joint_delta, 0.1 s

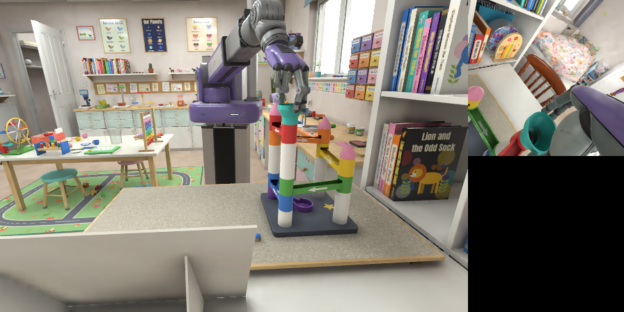R joints -27 102 132 0 -65 -3, 674 341 357, 1 -3 -100, 87 50 0, 58, tips 14 10 122, 24 84 123, 6 83 123, -8 29 64, -17 31 56. Torso joints 695. Base. Camera 1247 318 415, -94 -18 -30, -18 98 -2

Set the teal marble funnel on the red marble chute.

R500500500500500500508t500497500i500504500m500505500r500500503l500500508 B500500500
